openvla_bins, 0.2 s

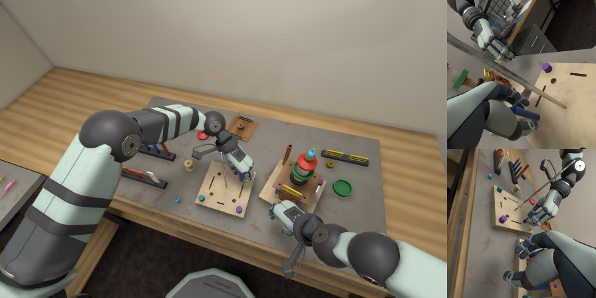R 150 197 557, 7 55 83, -44 -73 52, 32, tips 13 17 105, 20 62 105, 5 62 105, -8 34 55. L 54 85 669, 9 56 82, -77 -48 42, 24, tips 12 -21 104, 20 -58 105, 5 -58 105, -8 -34 51. Base. Camera 675, -7 -55 -83

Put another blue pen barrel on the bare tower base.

128 128 128 128 128 128 101 128 128 128 128 128 128 128 128 128 128 128 128 128 128 128 128 128 128 78 128 128 128 128 128 128 128 128 128 128 128 129 128 128 128
